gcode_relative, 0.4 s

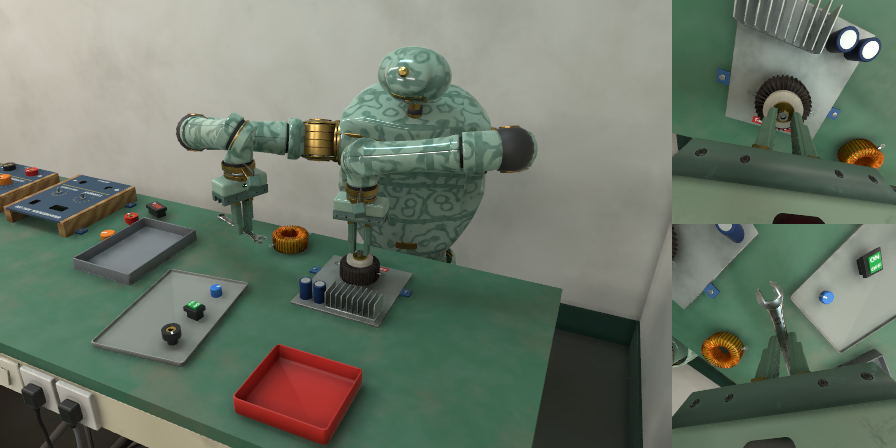R 499 -353 131, 0 0 -100, 77 -63 0, 13. L 478 -98 88, -1 -1 -100, -17 -98 1, 20. Base. Camera 1553 11 694, -88 -13 -45, -15 99 0

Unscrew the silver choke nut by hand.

T1 G91 G1 X0.0 Y0.0 Z0.0 A0.0 B0.0 C0.0 S0.0
T2 G91 G1 X-0.2 Y0.3 Z-0.3 A-0.1 B0.0 C1.2 S0.0
